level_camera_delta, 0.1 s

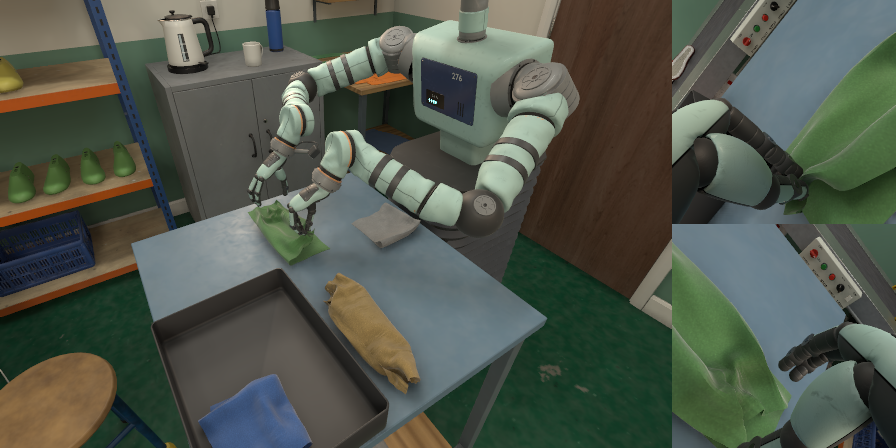R -171 527 813, 0 100 0, -81 0 -58, 64, tips 13 1 104, 17 78 105, 4 78 105. L -77 517 668, 0 100 0, 89 0 46, 0, tips 10 -32 105, 14 -45 106, 3 -42 105. Base. Camera 576, -1 60 80, 100 1 0

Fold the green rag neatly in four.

R500499500500500500497t500503500i500498500m500497500 L499498499t504480492i502514494m501505497 B500500500
